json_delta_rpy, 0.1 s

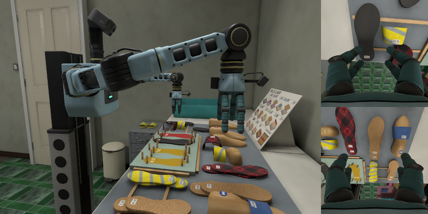R 579 -380 230, 0 0 -100, -9 -100 0, 112, tips 19 -66 131, 19 66 131, -19 66 131, -19 -66 131. L 428 371 113, 0 -1 -100, -8 -100 1, 51, tips 18 34 131, 19 -34 131, -19 -34 131, -19 34 131. Base. Camera 439 -933 366, -9 98 -17, 100 9 0

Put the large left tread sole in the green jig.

{"left": {"position": {"x": 0.4, "y": 4.7, "z": -4.9}}}
